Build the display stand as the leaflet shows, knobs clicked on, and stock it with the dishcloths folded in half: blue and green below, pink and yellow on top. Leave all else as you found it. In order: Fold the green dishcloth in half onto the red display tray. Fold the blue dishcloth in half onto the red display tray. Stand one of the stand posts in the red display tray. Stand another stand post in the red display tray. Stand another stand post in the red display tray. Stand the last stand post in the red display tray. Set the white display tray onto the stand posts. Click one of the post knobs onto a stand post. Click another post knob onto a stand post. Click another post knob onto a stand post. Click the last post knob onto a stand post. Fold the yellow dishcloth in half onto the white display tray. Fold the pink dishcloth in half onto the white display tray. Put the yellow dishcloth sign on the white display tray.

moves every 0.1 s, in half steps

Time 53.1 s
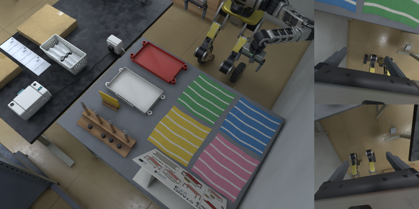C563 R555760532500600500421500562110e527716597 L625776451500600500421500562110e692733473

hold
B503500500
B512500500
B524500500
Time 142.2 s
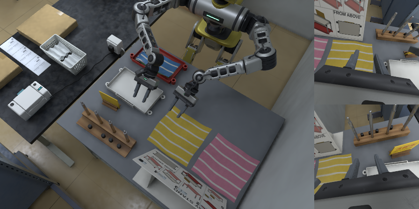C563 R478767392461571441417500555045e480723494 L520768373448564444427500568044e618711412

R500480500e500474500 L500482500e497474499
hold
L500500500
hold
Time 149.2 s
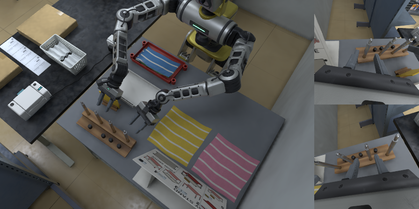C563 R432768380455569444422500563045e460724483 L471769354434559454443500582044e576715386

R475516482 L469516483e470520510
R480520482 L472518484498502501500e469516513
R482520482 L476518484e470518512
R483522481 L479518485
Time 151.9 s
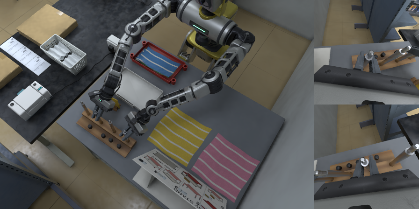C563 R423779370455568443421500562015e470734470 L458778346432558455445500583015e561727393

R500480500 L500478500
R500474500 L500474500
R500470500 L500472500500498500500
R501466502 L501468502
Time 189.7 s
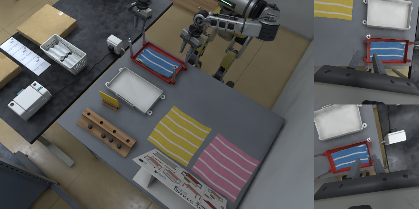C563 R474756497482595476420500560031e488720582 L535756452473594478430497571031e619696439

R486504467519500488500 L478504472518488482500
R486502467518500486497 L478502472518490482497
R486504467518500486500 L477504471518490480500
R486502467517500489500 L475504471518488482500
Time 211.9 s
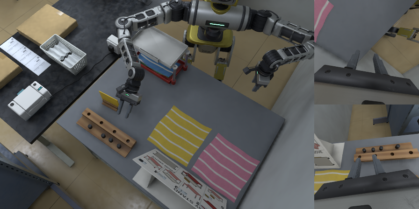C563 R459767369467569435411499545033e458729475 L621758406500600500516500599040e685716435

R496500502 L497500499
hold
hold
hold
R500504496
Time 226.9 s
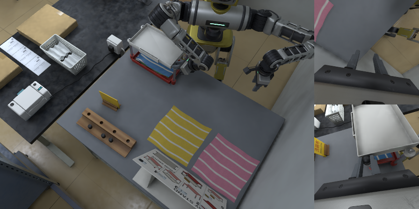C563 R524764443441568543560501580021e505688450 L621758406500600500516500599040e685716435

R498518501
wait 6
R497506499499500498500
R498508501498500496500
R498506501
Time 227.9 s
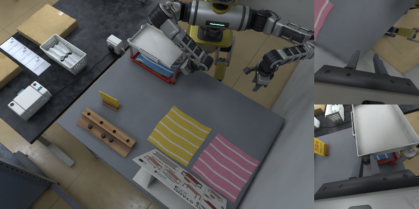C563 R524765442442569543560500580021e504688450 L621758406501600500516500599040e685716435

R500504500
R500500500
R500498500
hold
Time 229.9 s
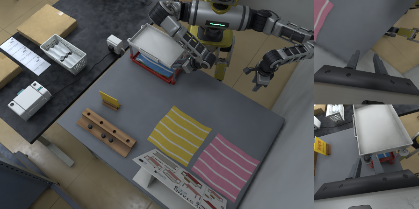C563 R526758441443569543560499580032e505686451 L621758406501600500516500599040e685715435

R505478487500498500500
R497480482500492500500
R486484478500482500500
R480490472500476500500
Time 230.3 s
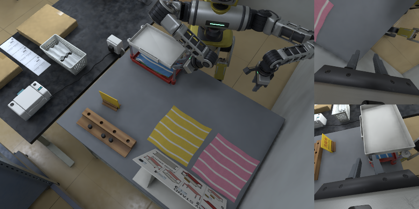C563 R525754436439570538552500585032e505685452 L621758406501600500516500599040e685715435

R474492468500472500500
R470494465500470500500
R468496465500468500500e490496508
R470496465500468500500
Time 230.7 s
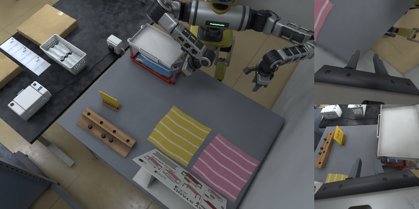C563 R518753428432570523531499595032e503684453 L621758406501600500516500599040e685716435

R470494465500470500500
R469496463500470500500
R469496463498470501500
R470496465498470501500
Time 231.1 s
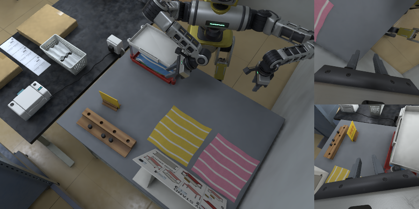C563 R512752420429570506508500600032e498684456 L621758406501600500516500599040e685716435

R470496465500468500500
R469496463500468500500
R469498463500470500500
R466502460500470500500
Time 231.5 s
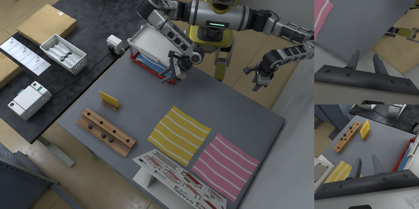C563 R505751412429570489484499599032e492685459 L621758406501600500516500599040e685716435

R461508458500470500500
R456516456500470500500
R450524453500470500500
R447528450498468501500e443542515
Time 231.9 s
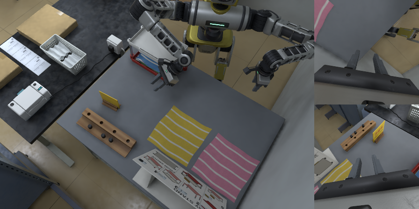C563 R494755402434570473462499592032e484689462 L621758406500600500516500599040e685716435

R445528451498468501500e434562514
R444530449500470500500e438566517
R444530449500470500500e446558522
R444530449498470501500e453554524
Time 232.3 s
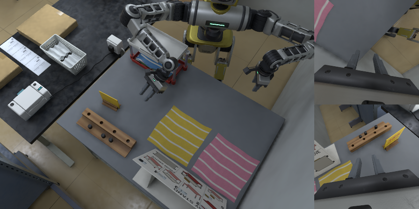C563 R482762390442570458441499581032e471702466 L621758406500600500516500599040e685716435

R445530451498470501500e461548525
R445532451500470500500
R447530450499468498500e474536521
R447530450499470498500e475542519
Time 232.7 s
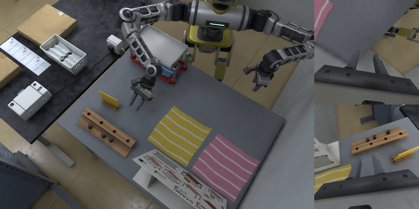C563 R469769379453570446424499565032e463711471 L621758406500600500516500599040e685716435

R446532453500474500500
R449534456498484501500
R451534460
R453534461
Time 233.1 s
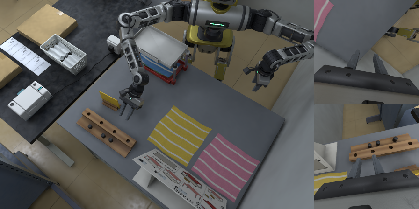C563 R459776371458569441418499557032e462718470 L621758406501600500516500599040e685715435

R455534460
R456534462499500498500
R461532464
R470530469
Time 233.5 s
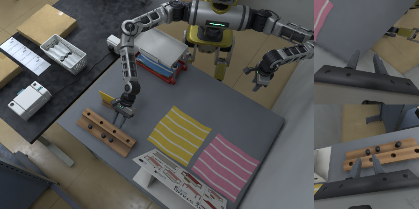C563 R448784362459570441418499557032e465723464 L621758406501600500516500599040e685715435

R477528475
R482528477
R485528480
R491526482
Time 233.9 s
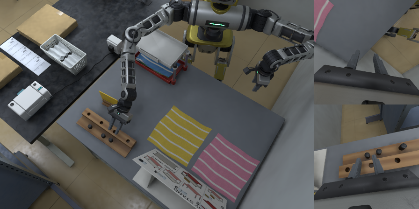C563 R444790357459570441418500557032e469727458 L621758406501600500516500599040e685715435

R491524482
R489522485
R491520489
R494514492
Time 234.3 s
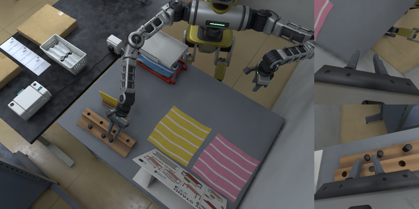C563 R442795354459570441418500557032e473732454 L621758406501600500516500599040e685715435

R498508494
hold
hold
R500500500
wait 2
R499502498
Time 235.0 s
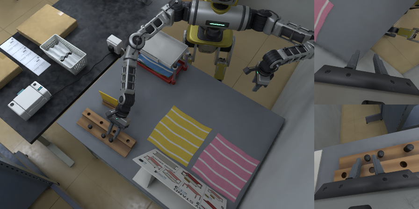C563 R442796354459569441418500557032e473733454 L621758406501600500516500599040e685715435

R499504498
R498506496
R498508494
R496510495
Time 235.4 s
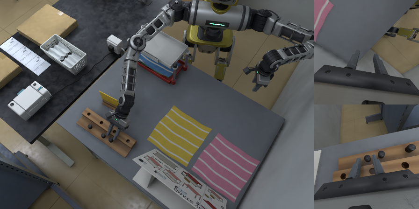C563 R441797353459570441418500557032e475734453 L621758406501600500516500599040e685715435

R496510495
R496508495
R498508494
R498508494
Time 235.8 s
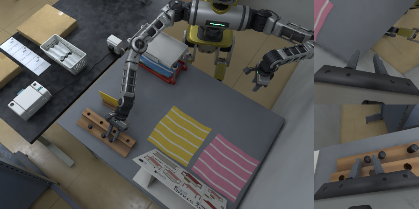C563 R441799352459569441418500557032e476737451 L621758406501600500516500599040e685715435

R496510495
R497510497
R498510496
R498510496
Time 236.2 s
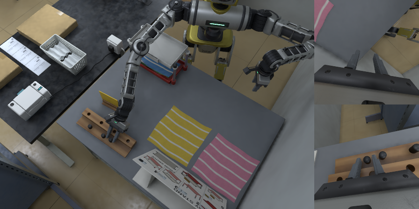C563 R440802351459570441418500557032e478739450 L621758406501600500516500599040e685715435

R498508496
R497506497
R498506496
hold
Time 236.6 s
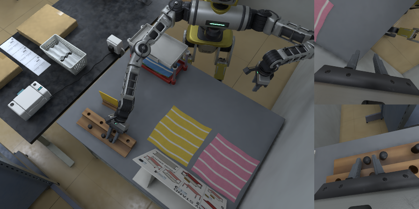C563 R440803350459570441418500557032e480741449 L621758406501600500516500599040e685715435

hold
R498500501500500500468
hold
hold
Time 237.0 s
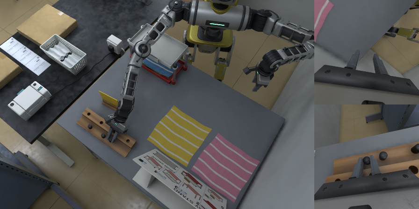C563 R439803350459569441418500557020e481742448 L621758406501600500516500599040e685715435

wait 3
R500496500
R500492500
R501486502
R502480504
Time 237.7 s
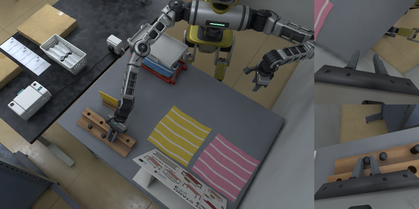C563 R439801350459569441418500557020e480740449 L621758406501600500516500599040e685715435

R504474505
R509468507500498500500
R514462514
R522460521
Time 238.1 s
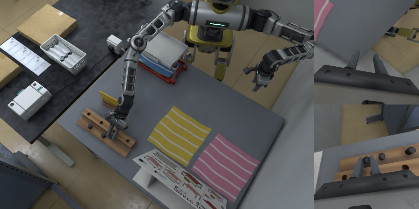C563 R441794352459569440417500556020e475733453 L621758406501600500516500599040e685715435

R531456533
R538452540
R544450544
R549450545e475456543
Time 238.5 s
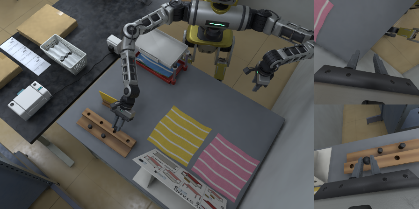C563 R450784361459569440417500556020e467723462 L621758406501600500516500599040e685715435

R552452548502504499500e482458535
R555454549502508499500
R555458549502516499500
R556462551500524500500
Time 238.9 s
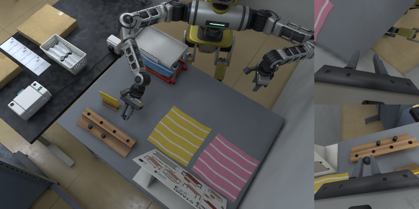C563 R461773372456570443421500561020e463716468 L621758406501600500516500599040e685715435

R558466552500526500500
R560466551502526499500
R563468552502528499500
R563468552502528499500
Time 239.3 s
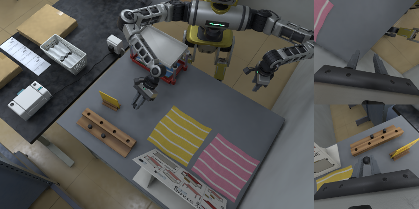C563 R475766383446569453435500576020e466711467 L621758406501600500516500599040e685715435

R561468553500528500500
R561468553500528500500
R563468552502528499500e538468471
R563468554502528499500
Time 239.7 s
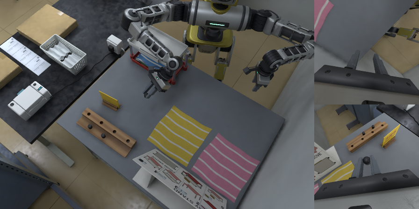C563 R488758395437569465452501588020e472704463 L621758406501600500516500599040e685715435

R563468554502528499500
R563468554502526499500e551456477
R563470552502526499500e563436485
R561474553502528499500e567436490
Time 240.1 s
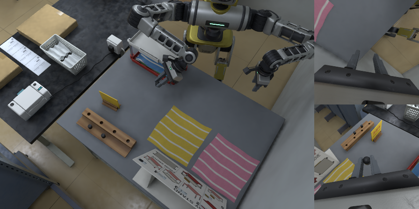C563 R502751407431569478470501596020e482694458 L621758406501600500516500599040e685715435

R556482552502530499500e567444494
R551488550502530499500e566448498
R547494550502530499500e565452501
R545498551502530499500e556466499
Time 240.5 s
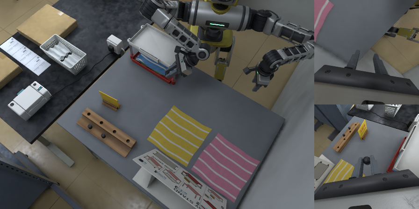C563 R513748418428569495493500600020e497683458 L621758406501600500516500599040e685715435

R544500549501532497500e541484494
R541500548499532498500e534492493
R541500548500530500500e544482501
R544500549502530499500e548478506
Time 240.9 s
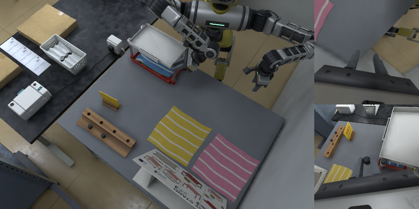C563 R523748429429570512517500599020e506679457 L621758406501600500516500599040e685716435

R544500549502530499500
R541500548500530500500
R540502549500530500500
R539502553500528500500
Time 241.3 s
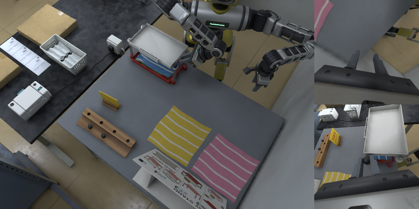C563 R532748440434569528539500592020e513677457 L621758406501600500516500599040e685716435

R534504555500524500500
R528506558500518500500e515488509
R524510559501516497500e514486512
R523510560501514497500
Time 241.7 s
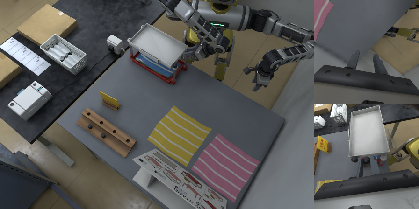C563 R539749453439570537553500585020e517674459 L621758406501600500516500599040e685715435

R519512557500512500500
R514514550500512500500
R510518539e498506494
R505522528
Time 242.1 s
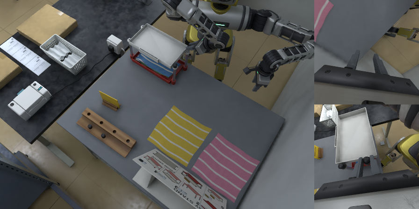C563 R542753464442570542559500581020e518674460 L621758406501600500516500599040e685715435

R501524517
R498520510500502500500
R498514505
R499510503
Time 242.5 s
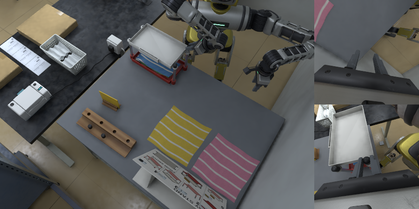C563 R542757467442570543560500580020e518675458 L621758406501600500516500599040e685715435

hold
hold
hold
R500502500
R501506502
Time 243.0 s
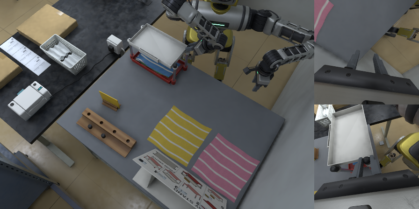C563 R542758467443570543560500580020e519675458 L621758406501600500516500599040e685715435

R501508502
R501508502
R501508502
R500506500
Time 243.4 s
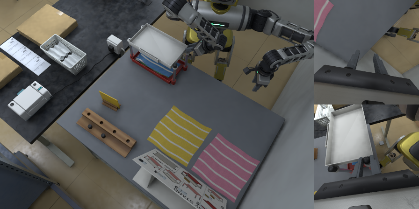C563 R542760468442570543560500580020e519676457 L621758406501600500516500599040e685715435

R500504500
R500504500
R500504500
R500506500
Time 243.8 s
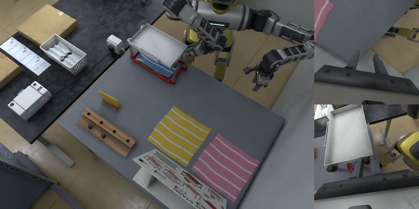C563 R542761468442570543560500580020e520676456 L621758406501600500516500599040e685715435

hold
R500504500
R500504500
R500506500
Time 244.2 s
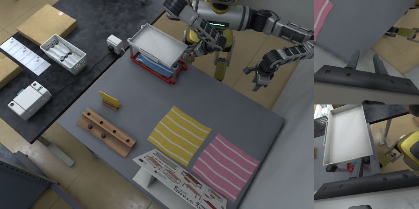C563 R542762468442570543560500580020e520677456 L621758406501600500516500599040e685715435

R500506500
R500504500
R499504498
R500504500
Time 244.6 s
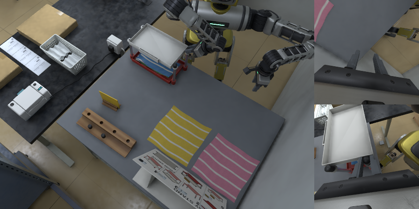C563 R542763468442570543560500580020e520677455 L621758406501600500516500599040e685715435

R500504500
R500504500
R500504500
R500504500
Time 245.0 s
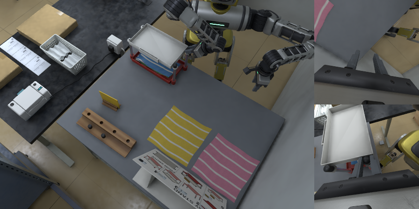C563 R542764468442570543560500580020e520678455 L621758406501600500516500599040e685715435

R500506500
R500508500
R500500500500500500500
hold
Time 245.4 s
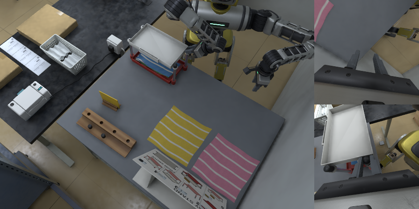C563 R542763468442569543560500580020e521678455 L621758406501600500516500599040e685715435

hold
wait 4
R500504500
R500510500
R500516500499500498500
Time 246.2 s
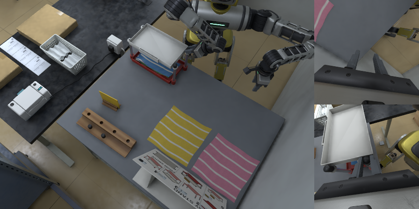C563 R542764468442569543560500580020e521678454 L621758406501600500516500599040e685715435

R500518500
hold
R499514498
hold
R500514500
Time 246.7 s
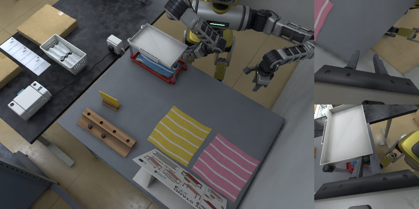C563 R542764468441568543560500580020e521679454 L621758406501600500516500599040e685716435

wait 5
R500504500499500498500
R500506500498500496500
R500502500
R500498500
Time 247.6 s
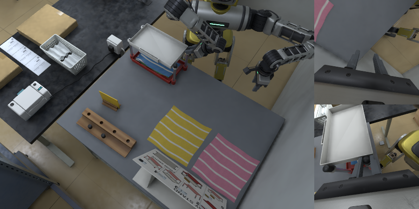C563 R542764468442569543560500580020e521679454 L621758406501600500516500599040e685716435

hold
hold
hold
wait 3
R500502500500500500512
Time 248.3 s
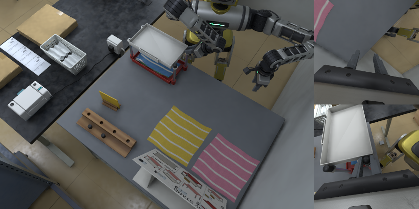C563 R542764468442570543560500580021e521678454 L621758406501600500516500599040e685715435

hold
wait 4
R502498499
R504492498
R505486496
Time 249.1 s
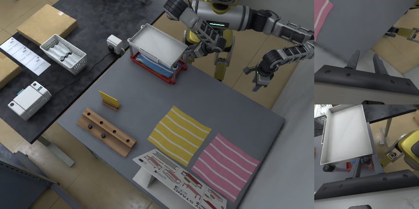C563 R543763468442570543560500580032e521678454 L621758406501600500516500599040e685715435

R507482495
R510476494
R510474492
R509474490
